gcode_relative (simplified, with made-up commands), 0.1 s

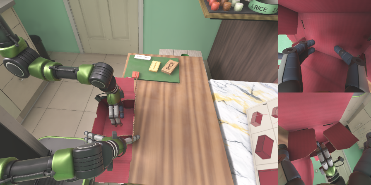R 464 21 47, -25 66 -71, -97 -15 20, 126, tips 0 -103 127, 12 101 129, -12 102 129. L 480 110 35, 20 -46 -86, 10 89 -45, 50, tips 0 34 145, 12 -33 147, -12 -33 147. Base. Camera 599 -277 663, -5 66 -75, 100 7 -1

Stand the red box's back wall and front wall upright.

T1 G91 G1 X-0.1 Y0.6 Z-0.9 A0.1 B-0.4 C-0.1 S126.1
T2 G91 G1 X0.0 Y0.0 Z0.0 A0.0 B0.0 C0.0 S76.3
